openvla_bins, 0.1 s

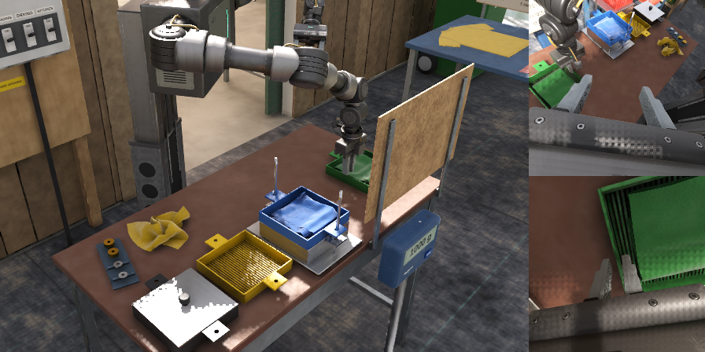R 277 -22 1835, 0 83 55, 70 -39 60, 17. L 144 -396 1856, -13 93 -35, -99 -9 13, 71. Base. Camera 1049, 1 -83 -55

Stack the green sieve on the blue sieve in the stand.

128 131 131 128 128 128 39 128 128 128 128 128 128 164 128 128 128
